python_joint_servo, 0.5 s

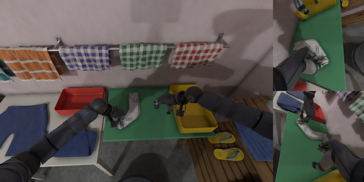R joints 48 50 -72 101 69 -44 -12, 497 -149 922, -1 0 -100, 54 84 0, 47, tips 15 16 125, 21 78 125, 4 78 125, -12 78 122, -28 81 109. L joints 23 29 -46 99 40 -71 -9, 451 111 858, -14 18 -97, -59 77 23, 0, tips 16 -46 121, 17 -59 126, 4 -55 125, -12 -51 122, -28 -53 109. Torso joints 827. Base. Head 0 50. Camera 127 0 1534, 64 0 -77, 0 -100 0
right.servo_j([0.837, 0.866, -1.256, 1.760, 1.201, -0.767, -0.207])
right.gripper.move(0.047)
right.move_thumb(0.015, 0.016, 0.125)
right.move_index(0.021, 0.078, 0.125)
right.move_middle(0.004, 0.078, 0.125)
right.move_ring(-0.012, 0.078, 0.122)
right.move_little(-0.028, 0.081, 0.109)
left.servo_j([0.403, 0.511, -0.799, 1.736, 0.702, -1.246, -0.152])
left.gripper.move(0.000)
left.move_thumb(0.016, -0.046, 0.121)
left.move_index(0.017, -0.059, 0.126)
left.move_middle(0.004, -0.055, 0.125)
left.move_ring(-0.012, -0.051, 0.122)
left.move_little(-0.028, -0.053, 0.109)
torso.move(0.827)
base.move(0.000, 0.000, 0.000)
head.move(0.000, 0.874)

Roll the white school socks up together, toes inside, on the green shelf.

right.move_middle(0.004, 0.079, 0.125)
right.move_ring(-0.012, 0.079, 0.122)
right.move_little(-0.028, 0.080, 0.109)
left.servo_j([0.562, 0.369, -0.892, 1.569, 0.674, -1.511, -0.105])
left.move_thumb(0.019, -0.071, 0.107)
left.move_index(0.020, -0.037, 0.116)
left.move_middle(0.005, -0.048, 0.121)
left.move_little(-0.028, -0.054, 0.109)
head.move(0.002, 0.874)
